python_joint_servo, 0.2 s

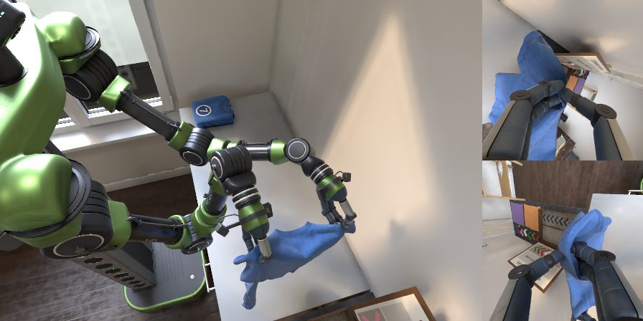R joints -10 25 139 -85 -105 -166, 432 -349 1275, 5 -56 -83, -20 80 -56, 0, tips 0 -4 141, 12 6 144, -12 7 145. L joints -31 47 67 62 -46 130, 689 -309 1208, 21 -71 -67, 27 -61 74, 0, tips 0 5 142, 12 -7 145, -12 -7 145. Torso joints 688. Base. Camera 342 -490 1925, 15 54 -83, 97 -25 1
right.servo_j([-0.169, 0.428, 2.418, -1.481, -1.832, -2.905])
right.gripper.move(0.000)
right.move_thumb(0.000, -0.004, 0.141)
right.move_index(0.012, 0.006, 0.144)
right.move_middle(-0.012, 0.007, 0.145)
left.servo_j([-0.544, 0.823, 1.163, 1.074, -0.801, 2.271])
left.gripper.move(0.000)
left.move_thumb(0.000, 0.005, 0.142)
left.move_index(0.012, -0.007, 0.145)
left.move_middle(-0.012, -0.007, 0.145)
torso.move(0.688)
base.move(0.000, 0.000, 0.000)

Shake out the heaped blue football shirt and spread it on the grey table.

right.servo_j([-0.121, 0.388, 2.448, -1.433, -1.835, -2.889])
right.move_thumb(0.000, 0.008, 0.134)
right.move_index(0.012, -0.004, 0.140)
right.move_middle(-0.012, -0.004, 0.139)
left.servo_j([-0.585, 0.942, 1.025, 1.057, -0.838, 2.187])
left.move_thumb(0.000, -0.008, 0.135)
left.move_index(0.012, 0.006, 0.139)
left.move_middle(-0.012, 0.004, 0.139)
